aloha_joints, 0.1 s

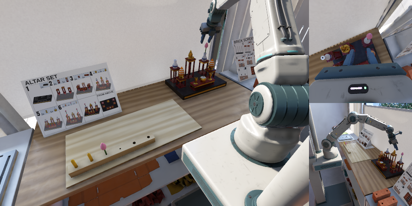R joints 30 41 6 71 -1 40 -7, 714 -301 297, 45 -15 -88, -31 -95 0, 38. Torso joints 518. Base. Camera -99 413 587, 74 -30 -60, -41 -91 -6
[0.515, 0.716, 0.110, 1.245, -0.014, 0.695, -0.128, 0.35, 0.518, 0.000, 0.000, 0.000]

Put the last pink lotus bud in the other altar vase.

[0.470, 0.611, 0.112, 1.447, -0.020, 0.622, -0.100, 0.35, 0.518, 0.000, 0.000, 0.000]
